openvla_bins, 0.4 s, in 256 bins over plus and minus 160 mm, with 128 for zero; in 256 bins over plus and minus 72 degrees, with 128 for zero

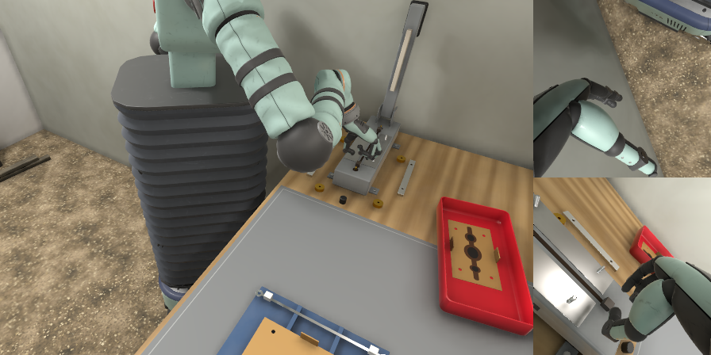R 236 -50 897, -4 76 65, 90 31 -32, 15, tips 14 20 90, 14 59 92, 5 36 62. L -350 -144 1509, -75 38 55, -67 -49 -57, 81, tips 13 10 103, 18 -89 104, 3 -89 105. Base. Camera 1366, 3 -77 -64

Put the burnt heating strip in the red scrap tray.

127 142 138 128 129 129 49 128 128 128 128 128 128 128 128 128 128 128 128 128 128 128 255 128 128 128 128 128 128 128 128 128 128 128 128
